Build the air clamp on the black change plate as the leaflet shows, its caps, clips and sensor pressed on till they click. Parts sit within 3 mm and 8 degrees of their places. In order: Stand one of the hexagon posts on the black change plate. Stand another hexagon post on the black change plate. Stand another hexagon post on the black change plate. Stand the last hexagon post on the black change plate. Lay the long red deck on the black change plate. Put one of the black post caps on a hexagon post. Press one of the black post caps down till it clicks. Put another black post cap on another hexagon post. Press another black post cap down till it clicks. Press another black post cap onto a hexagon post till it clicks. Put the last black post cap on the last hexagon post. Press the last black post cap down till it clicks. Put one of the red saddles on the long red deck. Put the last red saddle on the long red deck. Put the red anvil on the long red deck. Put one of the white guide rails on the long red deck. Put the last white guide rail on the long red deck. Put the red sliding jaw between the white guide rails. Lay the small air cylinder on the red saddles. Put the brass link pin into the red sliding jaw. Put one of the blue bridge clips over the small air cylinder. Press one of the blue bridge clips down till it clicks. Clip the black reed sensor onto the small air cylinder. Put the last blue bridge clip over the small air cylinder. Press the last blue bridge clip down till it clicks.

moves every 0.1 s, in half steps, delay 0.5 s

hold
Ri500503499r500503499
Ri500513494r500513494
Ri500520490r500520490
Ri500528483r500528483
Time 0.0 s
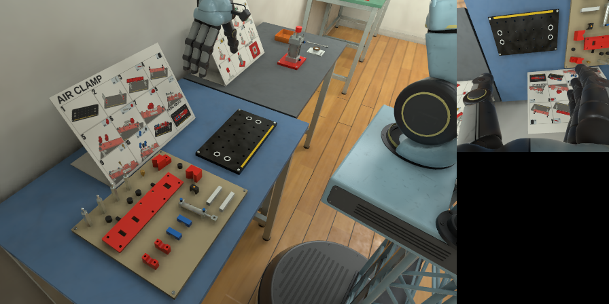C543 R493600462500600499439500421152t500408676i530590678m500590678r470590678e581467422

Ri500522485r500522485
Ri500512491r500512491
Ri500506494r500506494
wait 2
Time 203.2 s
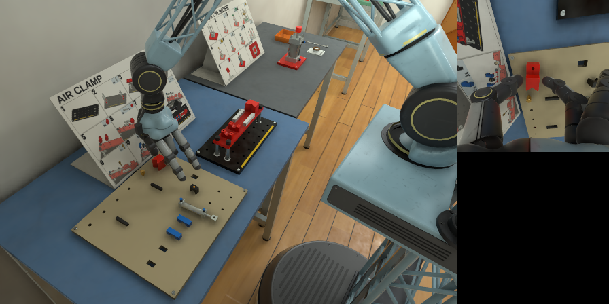C543 R453662418501600499578499438036t500469676i530624657m500529678r470624657e528506436

Rt500501500m500495500
Rt500504498i500498501m500493497r500499501
Rt500511496i500494505m500482493r500496504
Rt500518493i500493506m500473488r500492507
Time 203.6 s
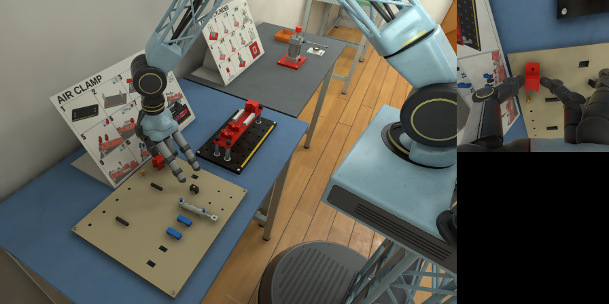C543 R453663418501600500578499438028t500473675i530624657m500524678r470625657e527507436

Rt500519493i500492506m500473488r500491507
R500496500t500519493i500492506m500472488r500492507
R500480500i500492506r500492506
R503460502500504500500i500492505r500492505
R512440507500522500500i500492505r500492505
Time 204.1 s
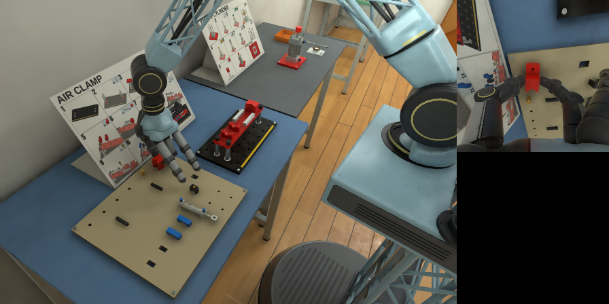C543 R453663418501600500578499438023t500475676i530623658m500521678r470624658e527507436

R524432515499544502500i500492505r500493505
R538440526500562500500i500492505r500492505
R550456533498572499500i500492505r500494503
R555470536498576499500i500492504r500500499
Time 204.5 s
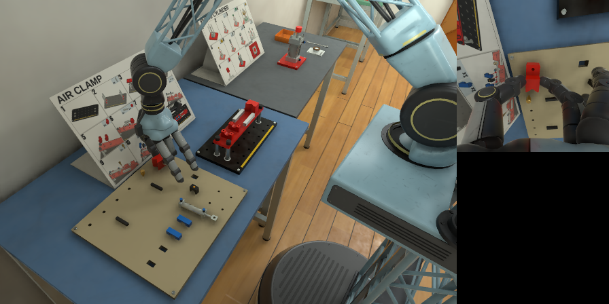C543 R453660418501600500578499437021t500476675i530612667m500521678r470613667e530504436

R558476539500576500500r500499500
R560478540501574498500r500496502
R560480540500574497500i500498501r500494503
R562482541498574499500
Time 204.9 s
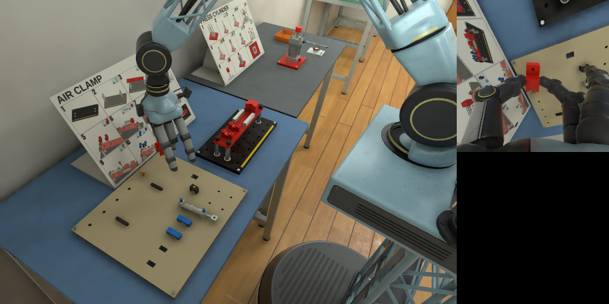C543 R460647423500600500550500413021t500476675i530603673m500521678r470603673e540492431

R562482541500574500500
R562482541501574498500i500499500r500497501
R560482540500574497500
R560482540500574497500
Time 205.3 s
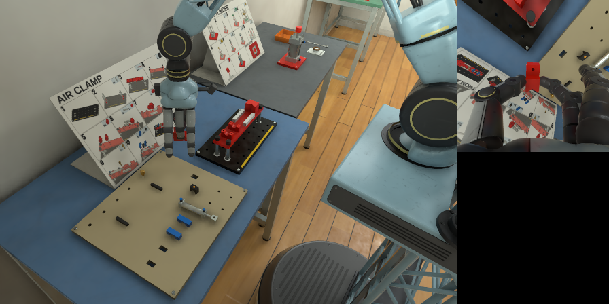C543 R472642431500600500495500400021t500476675i530596676m500521678r470600674e548483426

R562480541501574498500
R563482540501574498500
R560482540500574500500e525480476
R562482541498574499500
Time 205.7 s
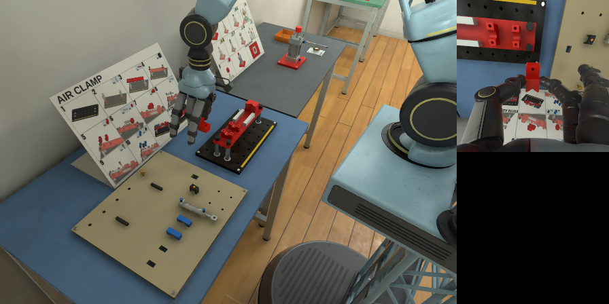C543 R486638440500600500441499419021t500476675i530594676m500521678r470596676e556477422

R562482541498574499500
R562492541501574498500
R560504540501572498500
R547526530498564499500
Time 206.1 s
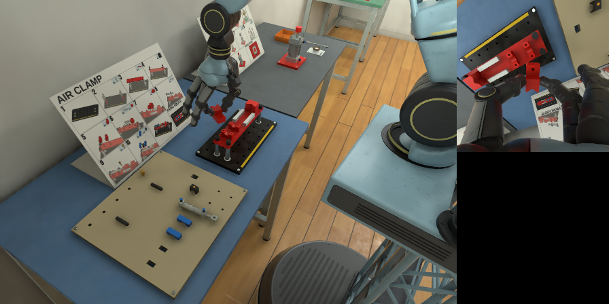C543 R497635448500600500409500458021t500476675i530594676m500521678r470594676e561473419

R530542523500552500500
R516544512501528498500
R504534501501508498500
R501520498
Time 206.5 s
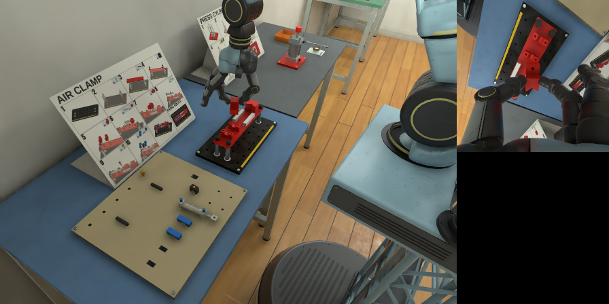C543 R513632458500600500402500520021t500476675i530594676m500521678r470594676e567469415

R500508500
hold
hold
hold
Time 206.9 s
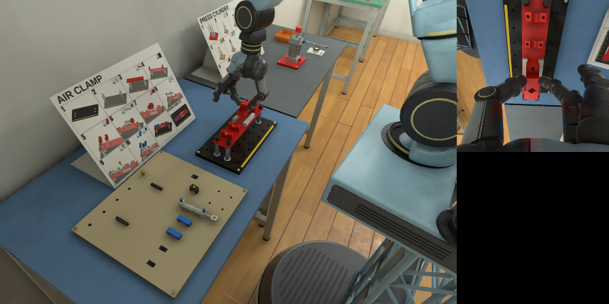C543 R518640462500600499413501550021t500476675i530594676m500521678r470594676e562473419

hold
hold
R500500500500500503500
R500502500502500504500
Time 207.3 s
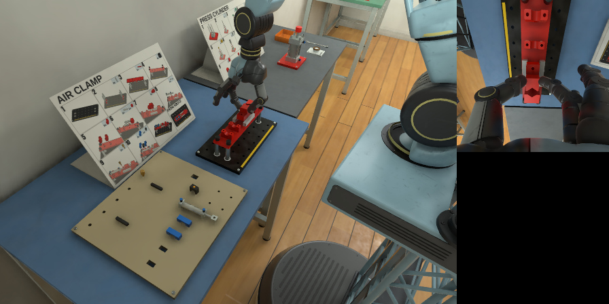C543 R518642462500600500413501550021t500476675i530594676m500521678r470594676e561474420

R500502500502500504500
R500502500
R500504500
R500508500
R500510500
R500500500
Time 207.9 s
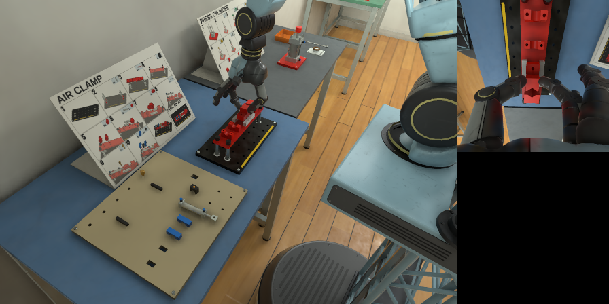C543 R518642462499600500413499550021t500476675i530594676m500521678r470594676e561473420

hold
R500500500
hold
hold
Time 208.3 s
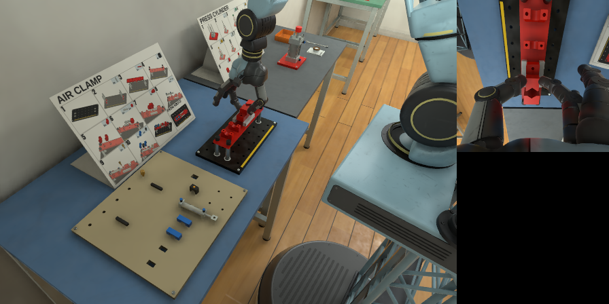C543 R518643462498600501413498550021t500476675i530594676m500521678r470594676e561474421

hold
hold
hold
R500498500
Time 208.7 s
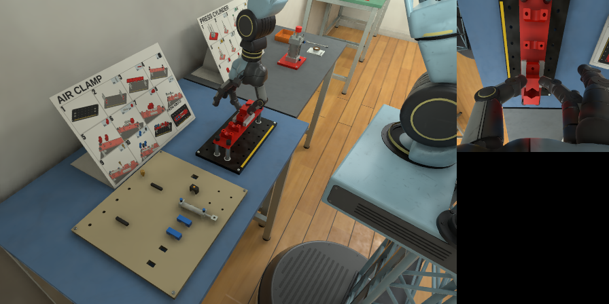C543 R518643462498600501413498550021t500476675i530594676m500521678r470594676e561474421

R500496500502500501500
R503496500504500505500
R503500500
hold
R499506502
R500508500
R500510500
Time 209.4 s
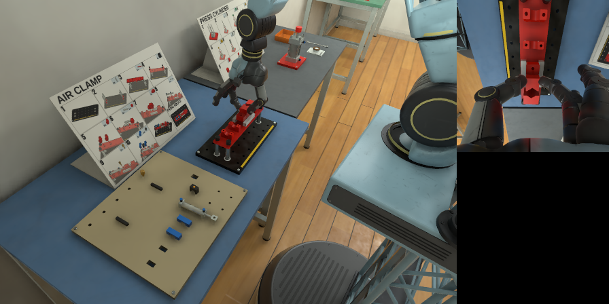C543 R518643462497600501413497549021t500476675i530594676m500521678r470594676e562473420

R500510500
R500508500
R501508498
R500510500
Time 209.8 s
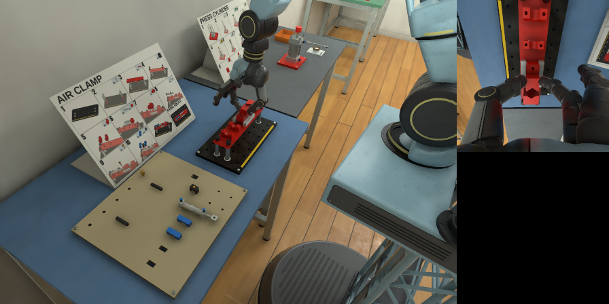C543 R518644462496600502413495549021t500476675i530594676m500521678r470594676e562473421

R500510500
hold
R500500500
hold
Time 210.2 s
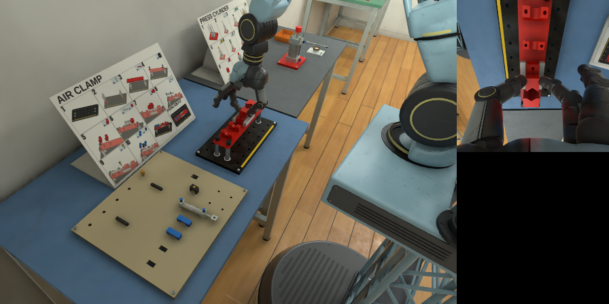C543 R518645462496600502413495549021t500476675i530594676m500521678r470594676e561474422

hold
hold
hold
hold
Rt500510497m500484494
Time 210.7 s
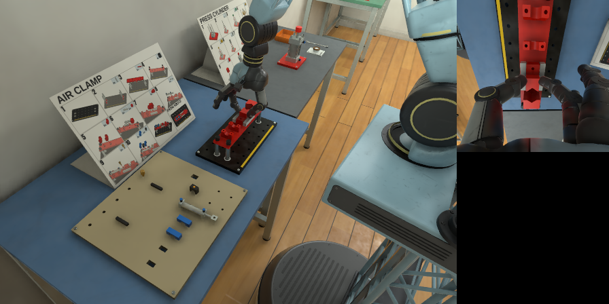C543 R518646462496600502413495549021t500476675i530594676m500521678r470594676e560475423

Rt500501500m500498500
Rt500499500m500501500
hold
Rt500499500
Rm500500499
Rt500497500m500502500
hold
Rm500502500
Rt500499500i500511494m500502500r500511494
R500498500t500497500i500520489m500504500r500519489
R500494500i500520489r500520488
R500484500i500515490r500518488
R500468500i500512491r500513491
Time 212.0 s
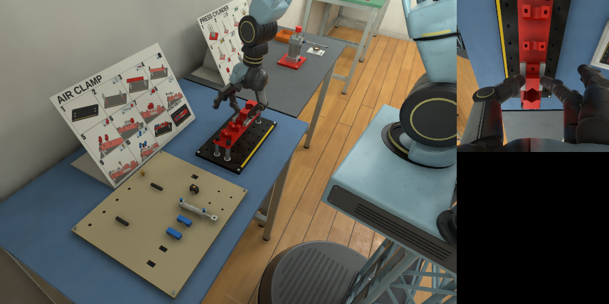C543 R518647462496600502413495549029t500472675i530594676m500525678r470594676e560475423

R495458486500508500500t500503500i500510492m500497500r500509493
R484456458500522500500t500504500m500495500r500505496e520476450
R472464434498534499500t500504500i500502498
R468484423498538499500t500504500m500495500
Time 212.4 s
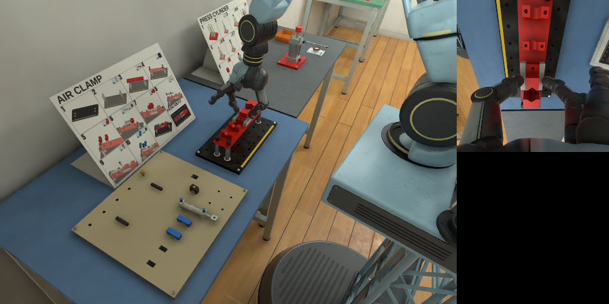C543 R518645462496600502413495549036t500469676i530615665m500529678r470615664e561474422

R466504419498540499500t500501500m500499500
R464514418498540499500t500506498i500497502m500490497r500498502
R463516417498540499500t500501500i500501500m500499500r500499500
R464514415498540499500t500503499i500500501m500494498r500499501
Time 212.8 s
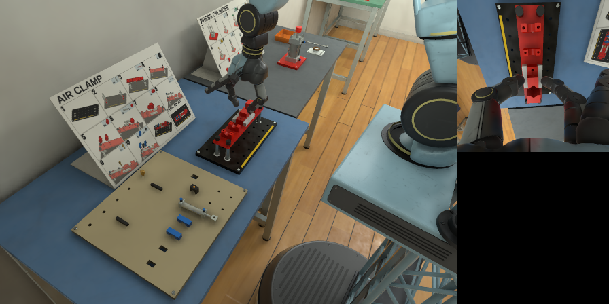C543 R516637456496600503419495559030t500472676i530625657m500526678r470625657e565470415

R465514414498542499500t500498501i500502498m500503501r500501499
R463514412498542499500m500501501
R462516411498542499500t500504499i500498502m500494498r500500499
R460516410497544500500t500509497i500497503m500486495r500496503
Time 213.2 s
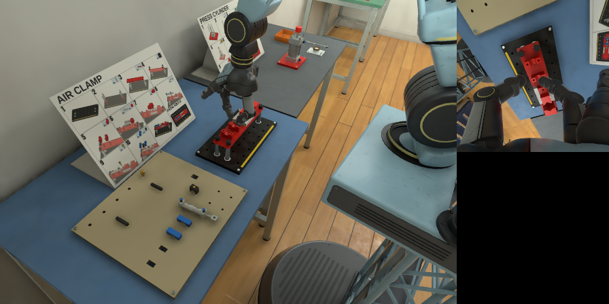C543 R507638436498600503444496583019t500476675i530622659m500519677r470624658e558470400

R461516406497546500500t500500501i500504496m500503501r500503497
R460516400497548500500t500498502m500508503r500503497
R457516395497550500500t500496502r500504496
R455518396497550500500r500503497
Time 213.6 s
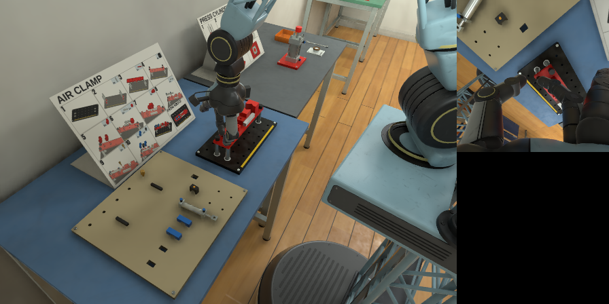C543 R501641420500600503470497595021t500475675i530621660m500520677r470622659e553471390

R458522403499548502500r500504497
R469528419499542502500
R477536440497534500500
R485538466497522500500r500505496
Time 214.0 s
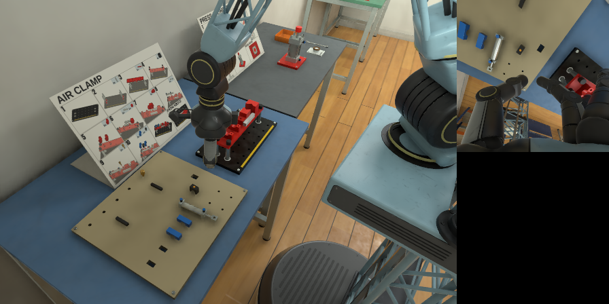C543 R492644399501600501505499600018t500477676i530623658m500519677r470618663e546475376

R492534487r500505496
R500522497r500504496
R502510501
Rr500503497
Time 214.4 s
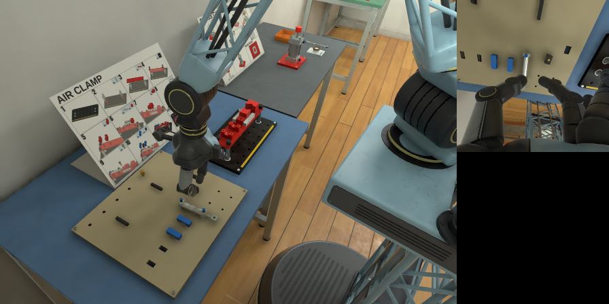C543 R484650379501600501539499592021t500476676i530624657m500521678r470619662e541481360

Rr500503497
R502500501
hold
R500500500
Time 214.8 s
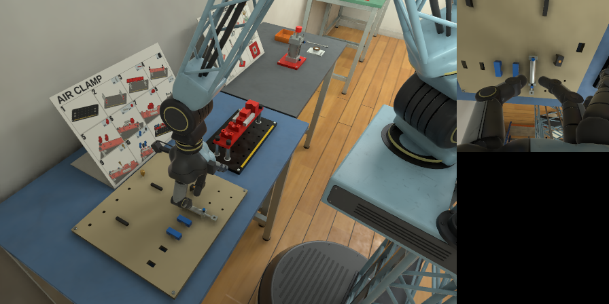C543 R482656376501600500545500589021t500476676i530624657m500521678r470622660e535486357

Rr500503497
hold
hold
R500514500r500503497
R500528500
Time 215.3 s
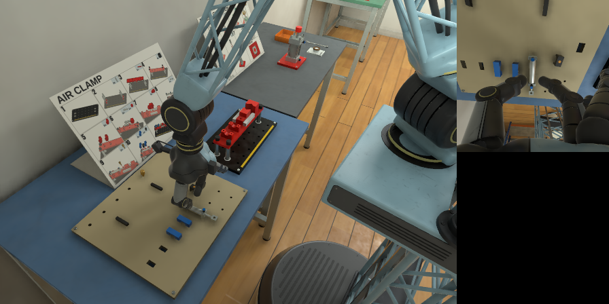C543 R482656376501600500545500589021t500476676i530624657m500521678r470621661e535486358

R500534500r500503497
R502532501r500503497
R502526501r500503497
R499520502r500503497
R500512500
R500506500r500505496
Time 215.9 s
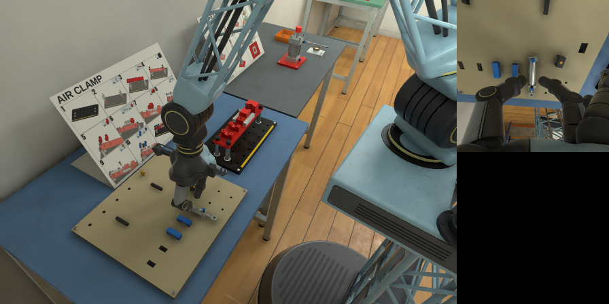C543 R482660376501600500545500589021t500476676i530624657m500521678r470619662e531489358

R502502501
hold
R500500500r500505496
Rr500505496
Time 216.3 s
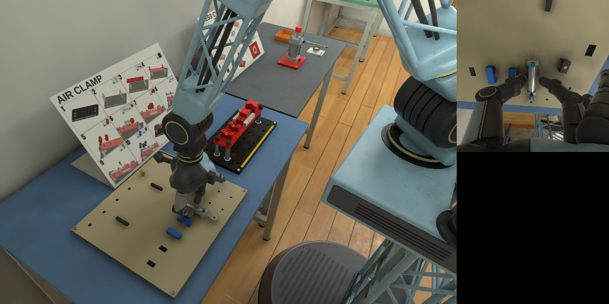C543 R482666376501600500545500589021t500476676i530624657m500521678r470616664e527492359

Rt500502500m500498500
Rt500505500m500495500
hold
Rt500505500m500495500
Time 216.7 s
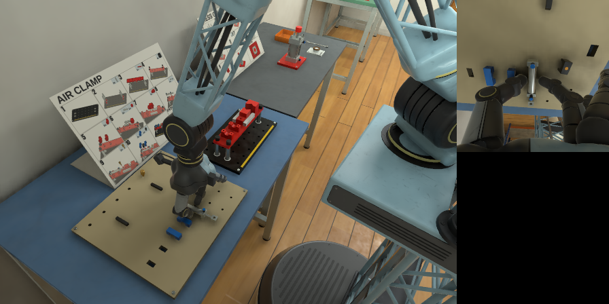C543 R482666376501600500545500589021t500476676i530624657m500521678r470621661e527492359

Rt500505500m500495500
Rt500501500m500499500
Rt500503499i500499501m500496498r500501499
Rt500505497i500495504m500491496r500498502
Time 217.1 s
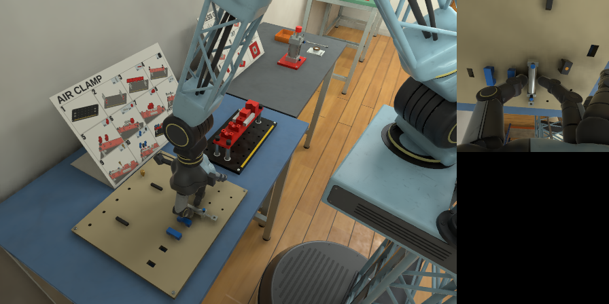C543 R482666376501600500545500589016t500479676i530624657m500519678r470623659e527492359

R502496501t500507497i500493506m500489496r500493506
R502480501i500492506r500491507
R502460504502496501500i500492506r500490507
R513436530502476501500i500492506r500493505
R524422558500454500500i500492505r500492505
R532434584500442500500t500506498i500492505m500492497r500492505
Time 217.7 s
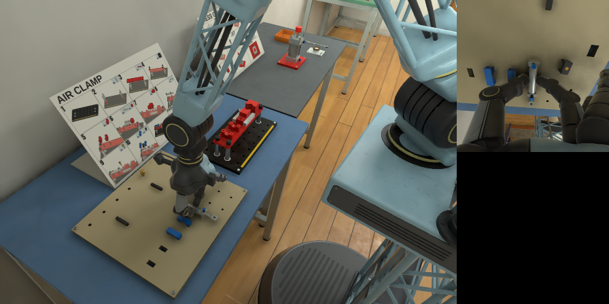C543 R482666376501600500545500589010t500482676i530622659m500516678r470621660e527492359

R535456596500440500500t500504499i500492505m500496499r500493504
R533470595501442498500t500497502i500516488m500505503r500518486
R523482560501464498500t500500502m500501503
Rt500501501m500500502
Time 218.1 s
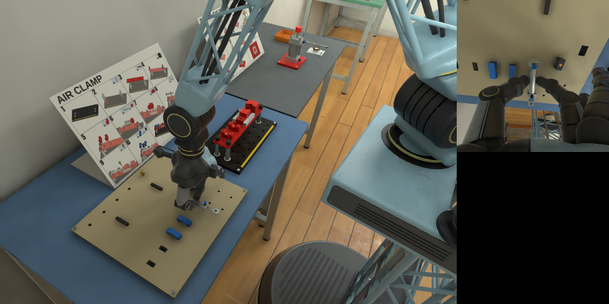C543 R483658378500600501538499593006t500483675i530613666m500513677r470611668e533486360

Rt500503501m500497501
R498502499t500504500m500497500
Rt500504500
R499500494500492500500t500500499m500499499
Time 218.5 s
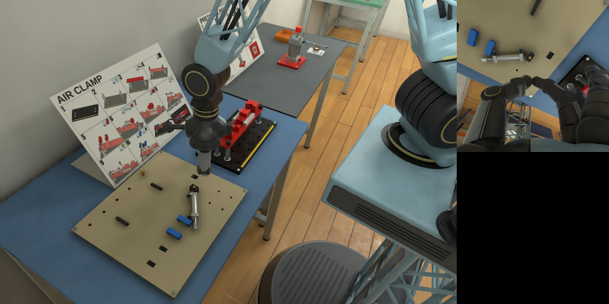C543 R491647400499600500491500600000t500486675i530614665m500509677r470613666e544476379

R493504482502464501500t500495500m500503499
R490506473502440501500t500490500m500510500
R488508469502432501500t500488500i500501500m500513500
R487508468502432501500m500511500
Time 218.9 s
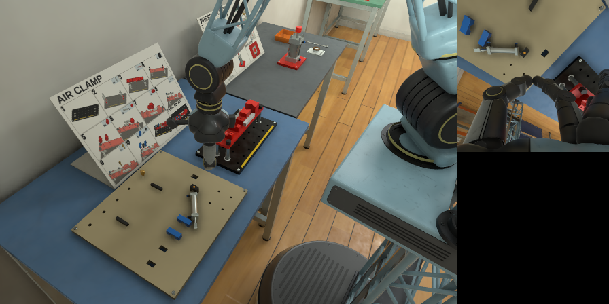C543 R491646400500600500489500599000t500487676i530624657m500509679r470624657e544476379

R487508468502432501500
R487508468502432501500
R487508468502432501500
R487506468500432500500
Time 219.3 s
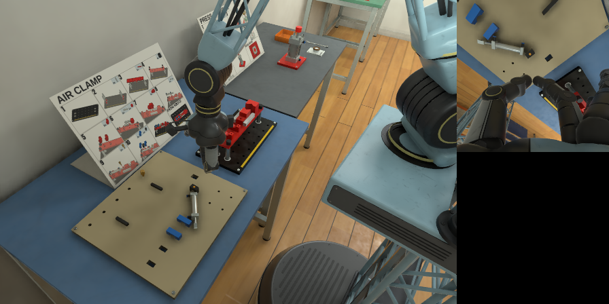C543 R490647396499600501459499591008t500483676i530624657m500514678r470624657e544476380

R488506469499432502500
R488508469500432503500
R488512469500432503500
R490516473499440502500
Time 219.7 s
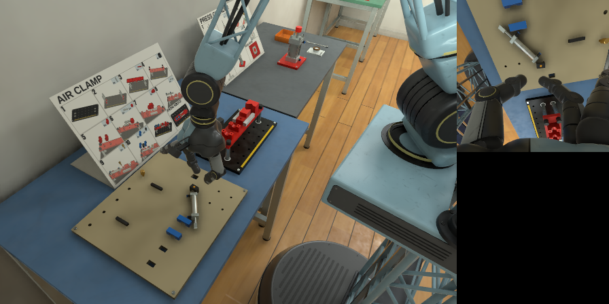C543 R487649390498600502423497563023t500476676i530625657m500522678r470624657e542477382

R493520482499466502500
R496520492
R499514494500500500500
R500506500
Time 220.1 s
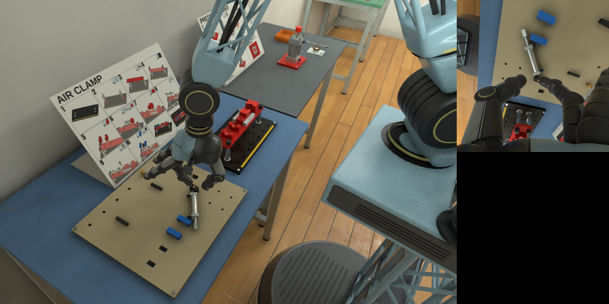C543 R484651382496600501400496509024t500475676i530625657m500522678r470624657e540479386

hold
hold
hold
hold
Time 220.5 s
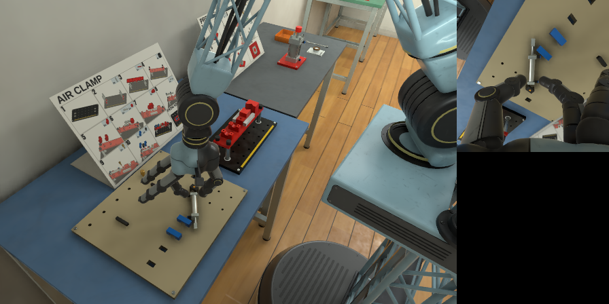C543 R483655378495600499401495487024t500475676i530625657m500522678r470624657e537481387

hold
R501514498t500501500m500499500
R501530498498500499500t500503499i500498502m500495498r500497503
R500538497t500501500i500499500m500499500r500501500
R500536500t500502499i500499501m500497499r500499501
R501528498t500503499i500497502m500497499r500495504
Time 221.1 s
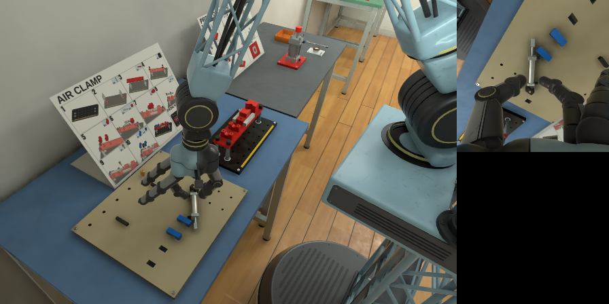C543 R483656378495600499401495487024t500475676i530625657m500522678r470624657e536482386

R500520500t500500501i500504496m500501501r500501499
R500514500i500503497m500502501r500503497
R503508500t500500501m500501501r500507494
Rt500504500m500496500
